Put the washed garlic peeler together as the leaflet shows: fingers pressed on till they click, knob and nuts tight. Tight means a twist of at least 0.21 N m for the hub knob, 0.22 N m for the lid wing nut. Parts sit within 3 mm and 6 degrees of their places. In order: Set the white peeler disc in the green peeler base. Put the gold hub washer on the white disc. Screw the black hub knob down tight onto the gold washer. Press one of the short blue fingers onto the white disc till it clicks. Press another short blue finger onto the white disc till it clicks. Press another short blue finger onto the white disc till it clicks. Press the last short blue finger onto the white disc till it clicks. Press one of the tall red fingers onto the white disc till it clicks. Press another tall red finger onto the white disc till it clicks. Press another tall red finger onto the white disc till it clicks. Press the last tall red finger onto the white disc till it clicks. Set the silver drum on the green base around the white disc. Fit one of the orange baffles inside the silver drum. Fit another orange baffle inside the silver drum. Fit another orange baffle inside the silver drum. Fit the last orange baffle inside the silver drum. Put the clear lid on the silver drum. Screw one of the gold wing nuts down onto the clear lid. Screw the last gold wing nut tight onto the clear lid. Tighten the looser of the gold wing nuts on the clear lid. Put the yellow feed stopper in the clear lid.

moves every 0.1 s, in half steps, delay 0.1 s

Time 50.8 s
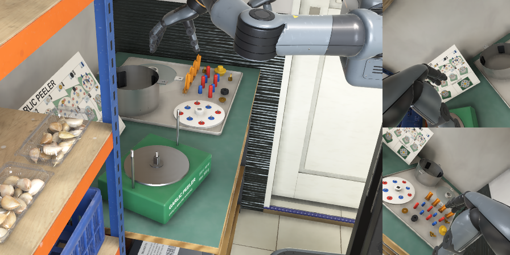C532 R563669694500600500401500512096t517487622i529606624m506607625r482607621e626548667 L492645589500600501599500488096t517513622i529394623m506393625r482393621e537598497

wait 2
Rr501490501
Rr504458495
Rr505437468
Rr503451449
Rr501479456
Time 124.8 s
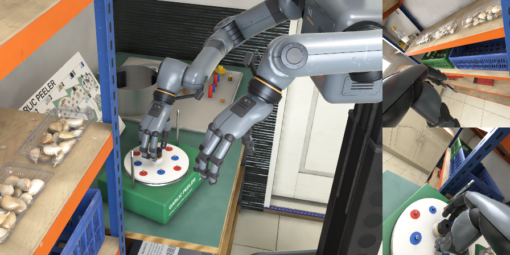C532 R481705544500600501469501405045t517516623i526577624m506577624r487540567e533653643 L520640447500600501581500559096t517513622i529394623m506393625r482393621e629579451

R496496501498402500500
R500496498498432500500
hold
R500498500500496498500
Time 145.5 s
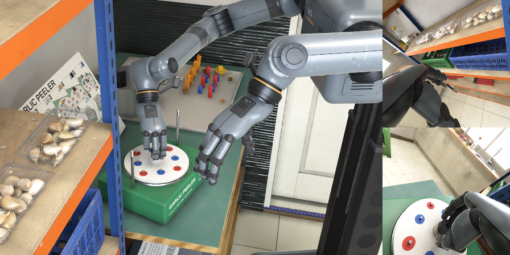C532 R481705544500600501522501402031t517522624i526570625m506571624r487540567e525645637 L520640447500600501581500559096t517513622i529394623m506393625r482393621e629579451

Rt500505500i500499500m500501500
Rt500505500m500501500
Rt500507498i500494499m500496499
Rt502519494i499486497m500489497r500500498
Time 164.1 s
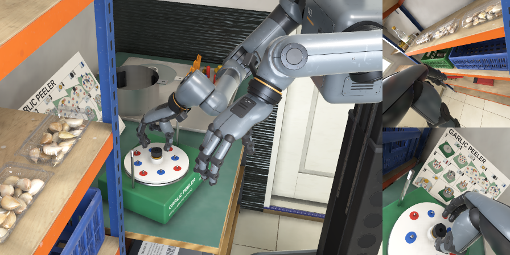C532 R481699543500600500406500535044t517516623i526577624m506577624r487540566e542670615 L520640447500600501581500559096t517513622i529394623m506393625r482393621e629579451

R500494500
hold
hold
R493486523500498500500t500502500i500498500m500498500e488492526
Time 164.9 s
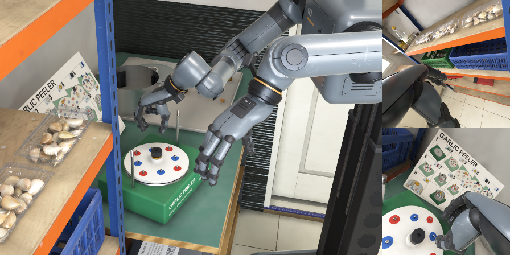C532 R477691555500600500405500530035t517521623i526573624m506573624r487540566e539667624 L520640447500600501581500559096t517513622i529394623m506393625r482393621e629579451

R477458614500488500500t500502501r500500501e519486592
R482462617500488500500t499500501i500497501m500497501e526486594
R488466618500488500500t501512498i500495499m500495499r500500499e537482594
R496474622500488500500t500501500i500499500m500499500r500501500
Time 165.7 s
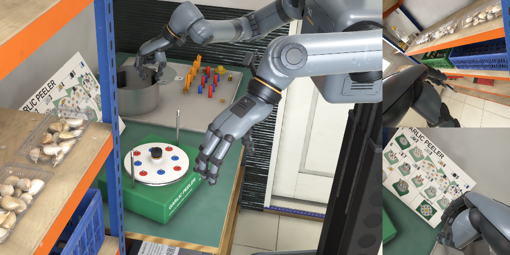C532 R474678608500600500401500512023t517527623i525567625m506567624r487540567e556659665 L520640447500600501581500559096t517513622i529394623m506393625r482393621e629579451

R544512614500490500500
R551520612500490500500
R558526607500490500500
R563530602502490500500
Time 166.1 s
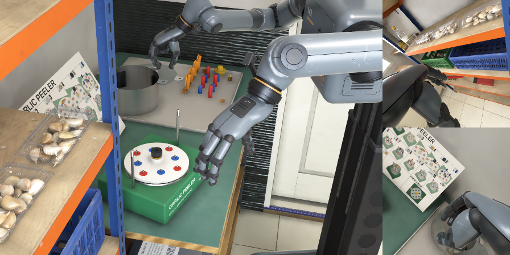C532 R484681633500600499400500503024t517526624i525567625m506567624r487540567e580655679 L520640447500600501581500559096t517513622i529394623m506393625r482393621e629579451

R566534601502492500500
R567542597500492498500
R568550593500492498500
R569558587500492498500
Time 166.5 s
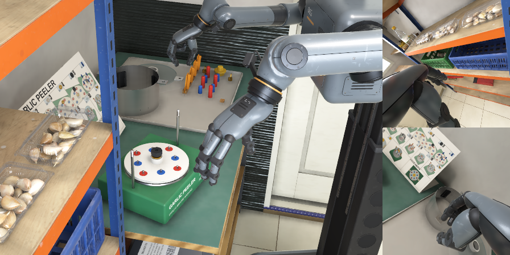C532 R498689655500600500400500496024t517526624i525567625m506567624r487540567e607650681 L520640447500600501581500559096t517513622i529394623m506393625r482393621e628579451

R570562583500494500500
R570564581502494500500
R571564579502492498500
R571564577500492498500
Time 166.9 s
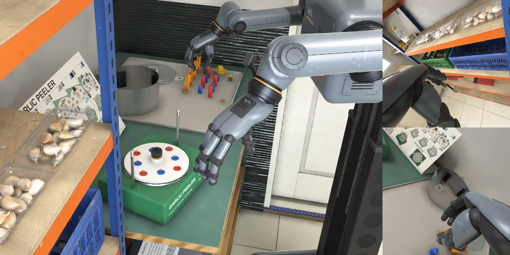C532 R514703673499600500400499490024t517526624i525567625m506567624r487540567e626646677 L520640447500600501581500559096t517513622i529394623m506393625r482393621e629579451

R566562574500494500500
R546554553500496500500
R525542528
R508526510
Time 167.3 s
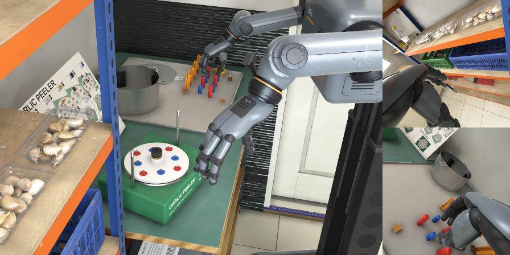C532 R526715687499600500401499486024t517526624i525567625m506567624r487540567e633640675 L520640447500600501581500559096t517513622i529394623m506393625r482393621e628579451

R500512500
hold
hold
hold
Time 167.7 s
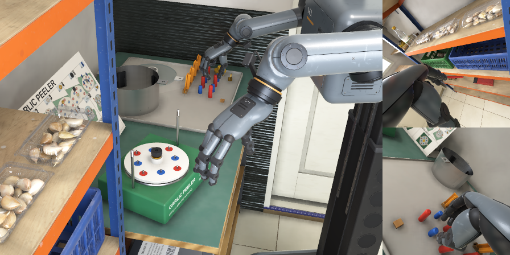C532 R526718687500600500401500486024t517526624i525567625m506567624r487540567e633641675 L520640447500600501581500559096t517513622i529394623m506393625r482393621e629579451

R499520496
R498538491
R499542494
R500538498
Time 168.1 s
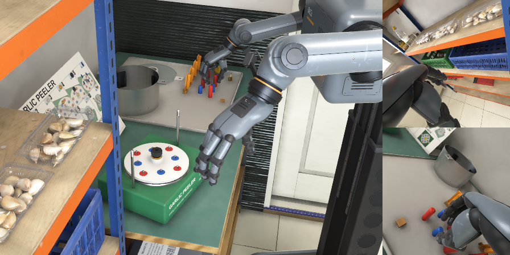C532 R526724686500600500401500486024t517526624i525567625m506567624r487540567e632645674 L520640447500600501581500559096t517513622i529394623m506393625r482393621e629579451

R500524500
hold
hold
hold
Rt500505500i500495500m500495500
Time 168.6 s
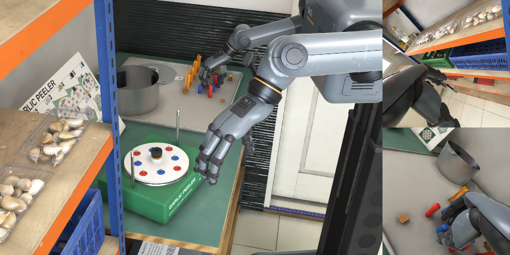C532 R526727686500600500401500486024t517526624i525567625m506567624r487540567e631646674 L520640447500600501581500559096t517513622i529394623m506393625r482393621e629579451

hold
Rt500505500i500495500m500495500
Rt500504500i500495500m500495500
Rt500504500i500495500m500495500
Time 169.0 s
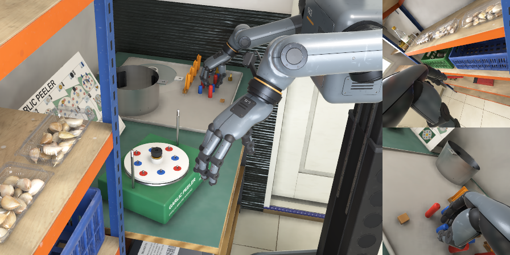C532 R526727686500600500401500486012t517532624i525561625m506561625r487540567e631646674 L520640447500600501581500559096t517513622i529394623m506393625r482393621e629579451

Rt500504500i499494500m500495500
Rt500499500i500499500m500495500
Rt501508497i500496498m500497498r500500499
Rt502522492i499490496m500492495r500500497
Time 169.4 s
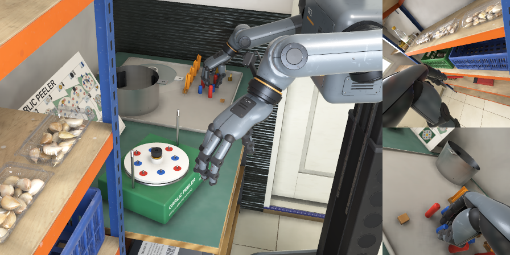C532 R526727686500600500401500486008t517532624i524558625m506556625r487540567e631646674 L520640447500600501581500559096t517513622i529394623m506393625r482393621e629579451

Rt504532486i499485494m500488493
R500486500m500487493r500500497
R500458500i499484494m500486493r500500497
R489434485500498500500t504529486i499484493r500500497
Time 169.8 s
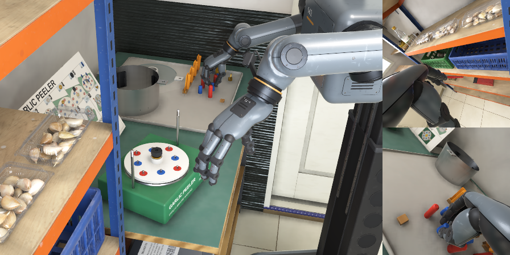C532 R526723686500600500401500486004t517536623i524557625m506557624r487540563e632644674 L520640447500600501581500559096t517513622i529394623m506393625r482393621e629579451

R468422460500494500500t504530486m500485492r500500497
R446430437500488500500t504531485i499483492m500484491r500500497
R430452419500486500500t504532484i499482492
R422470407500484502500r500501497
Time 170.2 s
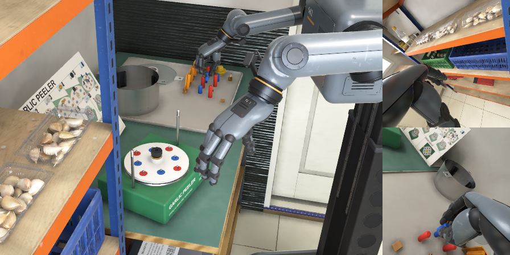C532 R518710676500600500402500480004t517536623i524557624m506557624r487540560e630642677 L521640447500600501581500559096t517513622i529394623m506393625r482393621e628579451

R423474405500484502500
R425474404500484502500
R429474402500484502500r500501499
R432476399500484502500
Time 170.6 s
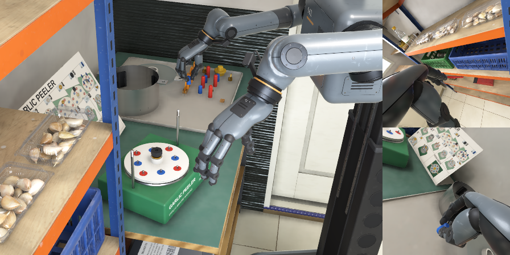C532 R499704652499600500406499467004t517536623i524557624m506557624r487542557e609649681 L520640447500600500581500559096t517513622i529394623m506393625r482393621e629579451

R433478397498484502500
R437478396498482502500
R442478393499482504500
R447480388499482504500
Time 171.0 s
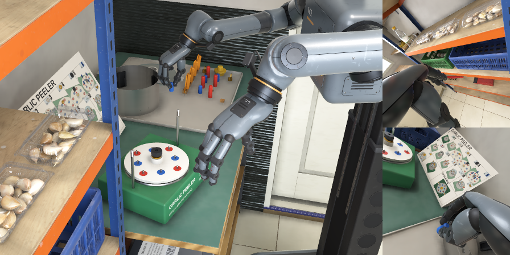C532 R485699629498600500411498455004t517536623i524557624m506557624r487542557e588655680 L520640447500600500581500559096t517513622i529394623m506393625r482393621e629579451

R451482387498482502500
R456484386498482502500
R460486383497482503500
R467488380497482503500
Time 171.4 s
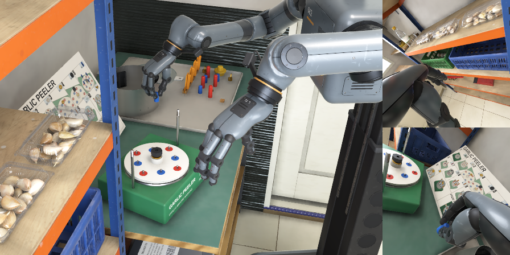C532 R476696607497600499417497444004t517536623i524557624m506557624r487542557e572659673 L520640447500600500581500559096t517513622i529394623m506393625r482393621e629579451

R473490379500482502500
R478490378500482502500
R482492377497482503500
R488494377497482503500
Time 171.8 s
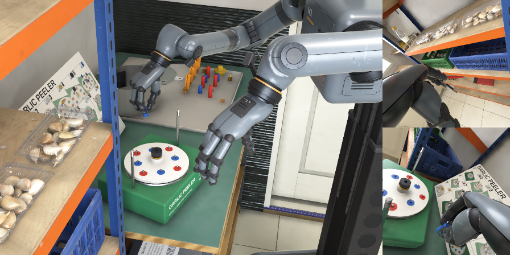C532 R470694580496600498425496434004t517536623i524557624m506557624r487542557e555663660 L520640447500600500581500559096t517513622i529394623m506393625r482393621e629579451

R494496378498482502500
R496498378498482502500
R498498379498482502500
R499504402498486502500
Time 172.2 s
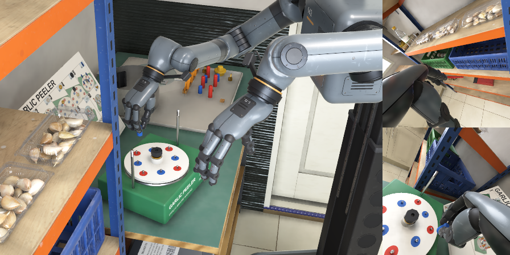C532 R468693552496600496436495424004t517536623i524557624m506557624r487542557e543664643 L520640447500600500581500559096t517513622i529394623m506393625r482393621e629579451

R499518438498492502500
R500522471498496502500
R500514492
hold
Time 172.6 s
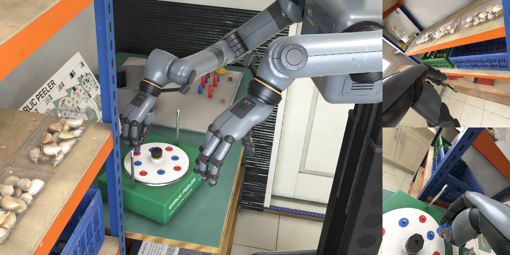C532 R468696540495600495440493420004t517536623i524557624m506557624r487542557e538664632 L520640447500600501581500559096t517513622i529394623m506393625r482393621e629579451

hold
hold
hold
R500516500500500502500
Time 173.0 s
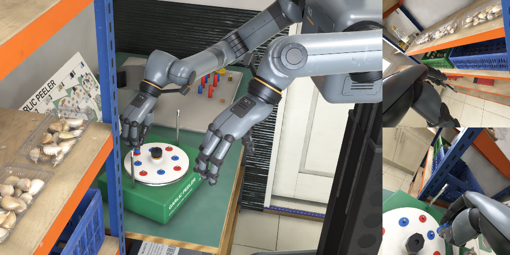C532 R468697540495600495440493420004t517536623i524557624m506557624r487542557e538664632 L520640447500600501581500559096t517513622i529394623m506393625r482393621e629579451

R500530498498500502500
R502534498
R502528498t504531485m500483490r500501500
R500524498
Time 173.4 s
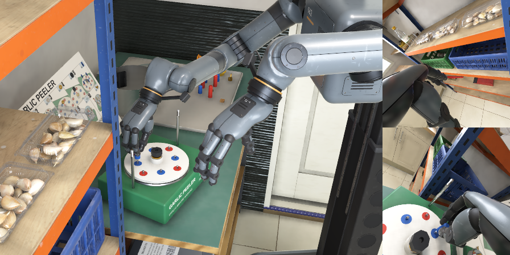C532 R468703540495600494440492420004t517536623i524557624m506557624r486542557e540666632 L520640447500600501581500559096t517513622i529394623m506393625r482393621e629579451

R500520498
R500518500
R500520502
R502522502
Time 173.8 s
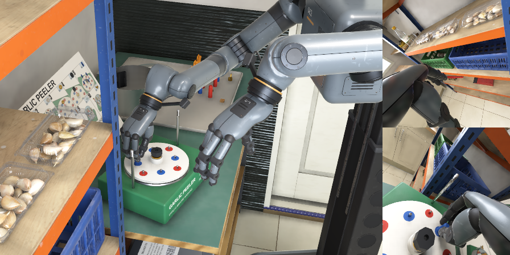C532 R468707539494600494440491420004t517536623i524557624m506557624r486543557e541667631 L521640447500600501581500559096t517513622i529394623m506393625r482393621e629579451

R502528502
R500530502
Rt505532484m500484492 L494502499
R500520502
R500512502
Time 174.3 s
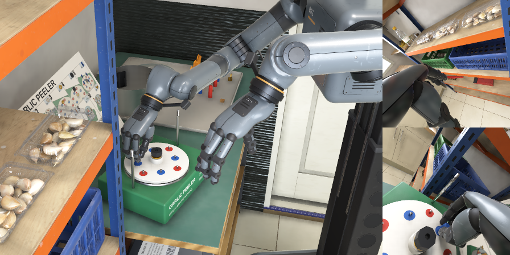C532 R469707539493600493440490420004t517537623i524557624m506557624r486543557e541667631 L521640447499600500581500559096t517513622i529394623m506393625r482393621e628579451

R500502500
R500494500
R500494500500500500500
hold
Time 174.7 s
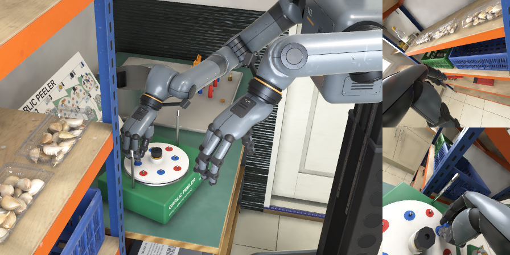C532 R468707539495600494440492420004t517537623i524557624m506557624r486543557e541667631 L520640447500600501581500559096t517513622i529394623m506393625r482393621e629579451

hold
Rt502517494i499491497m500491496
R500494500t500499500i500499500m500499500
R500494502i500501500m500501500 L500500502
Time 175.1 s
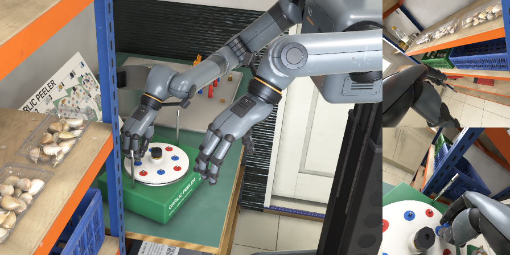C532 R468706539494600494440492420006t517535623i524558625m506558625r486543557e541667631 L520640447500600501581500559096t517513622i529394623m506393625r482393621e629579451

Rt500499500i500501500m500501500
Rt500499499i500502499m500502499
Rt500498499i500502499m500502499
Rt500493500i501508499m500508499r500498504
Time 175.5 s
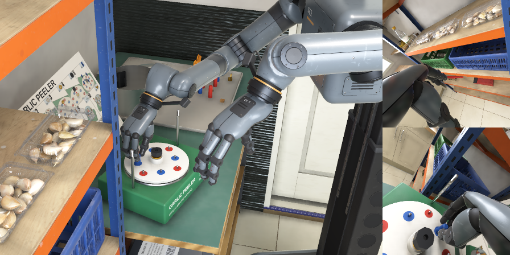C532 R468706540494600494440491420010t517533623i525560625m506560625r486543557e541667631 L520640447500600501581500559096t517513622i529394623m506393625r482393621e628579451

Ri501508500m500507500r500498506
Rt500496501i500505500r500498507
R500500498r500499505 L502500498
Rr500499504
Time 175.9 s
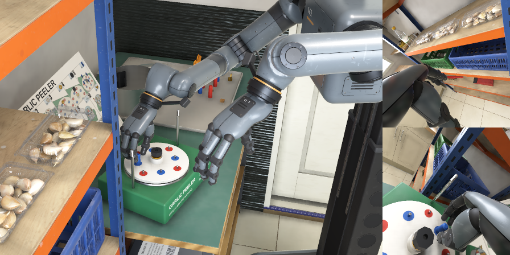C532 R468706540494600494440492420024t517527623i525567624m506567624r487540564e541667631 L520640447500600501581500559096t517513622i529394623m506393625r482393621e629579451

Rr500500502
R501486504
R502460511500502500500
R508454539500506500500
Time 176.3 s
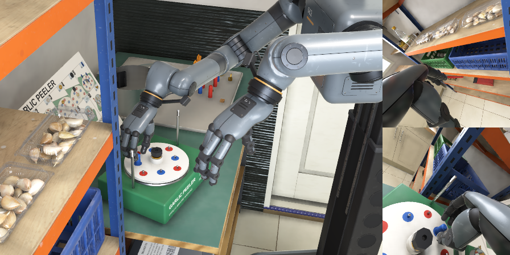C532 R468703540494600494440492420024t517527623i525567624m506567624r487540566e541667632 L520640447500600501581500559096t517513622i529394623m506393625r482393621e629579451

R514470583500512498500
R520486615500516498500
R524494624502518498500
R526500625502518498500
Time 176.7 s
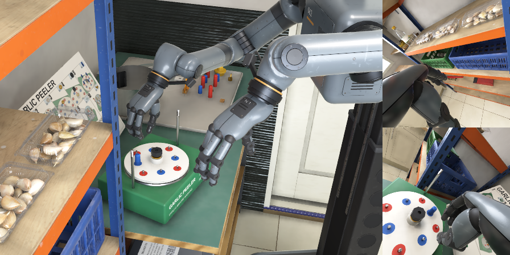C532 R472697559494600495433492426024t517527623i525567624m506567624r487540566e546667644 L520640447500600501581500559096t517513622i529394623m506393625r482393621e629579451

R526502625501518496500
R526504623501518496500
R528504623502518498500
R530504623502518498500
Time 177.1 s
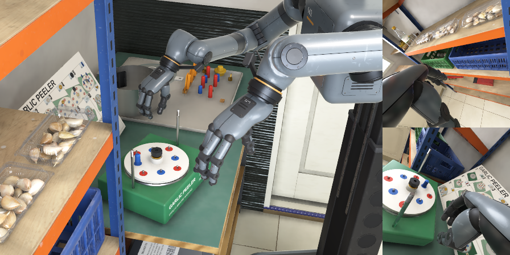C532 R477697586494600496423493436024t517527623i525567624m506567624r487540566e561666662 L520640447500600501581500559096t517513622i529394623m506393625r482393621e629579451

R532506622503518497500
R535508620501518496500
R537508621500518498500e587466544
R539510619502518498500
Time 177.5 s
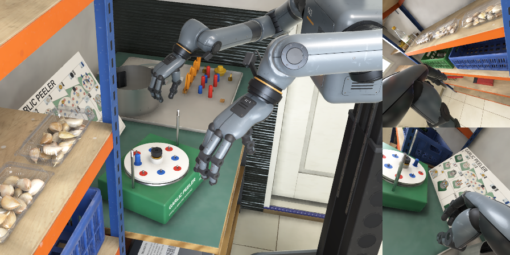C532 R486699616495600497414494449024t517527623i525567624m506567624r487540566e585657678 L520640447500600501581500559096t517513622i529394623m506393625r482393621e629579451

R542512616503520497500 L500500500
R544512614500518498500
R546514615500518498500
R548516615503518497500
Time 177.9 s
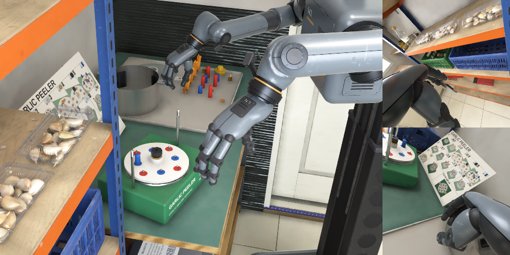C532 R494701639496600498409495460024t517527623i525567624m506567624r487540566e599651682 L520640447500600501581500559096t517513622i529394623m506393625r482393621e629579451

R551518614503518497500
R553518612500518498500
R555520611500518498500
R556520609500518498500
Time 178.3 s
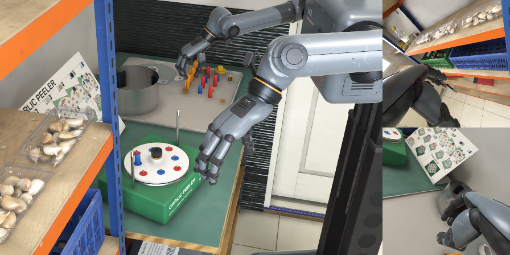C532 R507705667497600499403497474024t517527623i525567624m506567624r487540566e619641682 L520640447500600501581500559096t517513622i529394623m506393625r482393621e629579451

R556522609500518498500
R558522609503518497500
R560522608503518497500
R561522606500518498500e531502482
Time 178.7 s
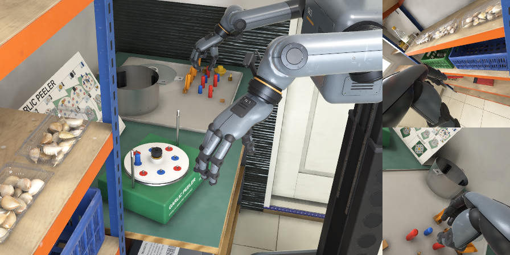C532 R520710691499600500401499488024t517527623i525567624m506567624r487540566e629636680 L520640447500600501581500559096t517513622i529394623m506393625r482393621e629579451

R559522603500518498500e526524475
R549526583500514498500e516522481
R531532552500508498500
R515526526
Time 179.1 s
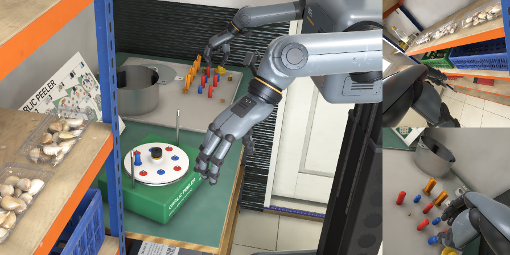C532 R531716709500600500400500498024t517527623i525567624m506567624r487540566e632640676 L521640447500600501581500559096t517513622i529394623m506393625r482393621e629579451

R504516509
R500506500
hold
hold
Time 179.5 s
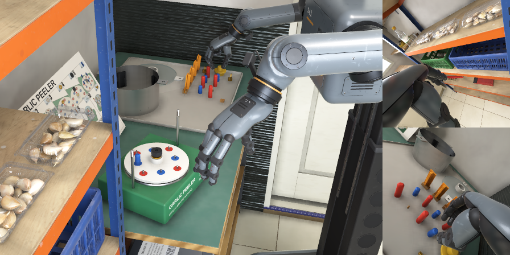C532 R532718710500600500400500498024t517527623i525567624m506567624r487540566e632641676 L520640447500600501581500559096t517513622i529394623m506393625r482393621e629579451

hold
hold
R499520496500502500500
R498540491
R499544494
